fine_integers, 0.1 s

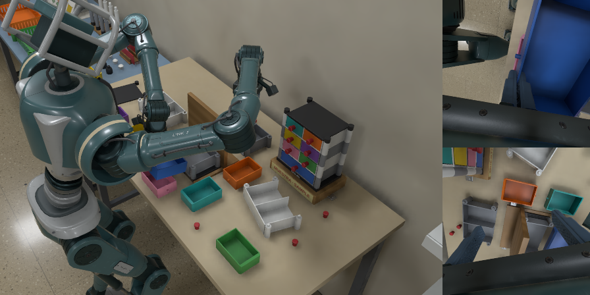R 490 -216 257, 0 0 -100, -91 -42 0, 110. L 210 -83 94, -20 0 -98, 98 -2 -20, 2. Base. Camera -245 -1034 1088, 46 59 -66, 80 -60 2
49028,-21589,25729,-26483,16883,1,11000,21044,-8328,9438,-21325,-21006,2169,225,0,0,0

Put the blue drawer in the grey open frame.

49016,-21573,25725,-26482,16882,0,11000,21182,-8310,9438,-21330,-20998,2135,43,19,12,2
